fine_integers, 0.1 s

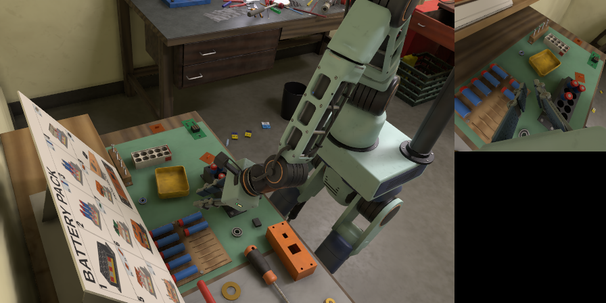R 463 -45 83, 28 -59 -76, -61 -72 33, 20. Base. Camera 790 469 795, -44 -60 -67, -85 51 11
46333,-4510,8329,24372,-7470,6334,2023,0,0,0

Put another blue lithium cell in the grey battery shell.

48498,-3561,7585,26967,-5485,4465,2023,-20,5,0
